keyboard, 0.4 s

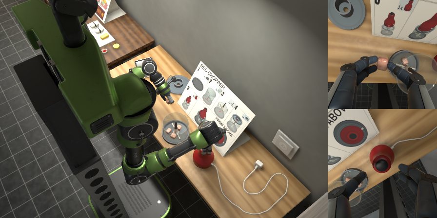R 142 1249 669, 0 100 0, 7 0 -100, 71, tips 0 -45 146, 12 44 147, -12 44 147. L -26 1272 950, 21 97 7, 56 -6 -83, 20, tips 0 18 145, 12 -18 147, -12 -18 146. Base. Camera 2217, -3 82 57, 100 4 0

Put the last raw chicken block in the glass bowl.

L> d27 r8 s50 i2 e16 l3 x15
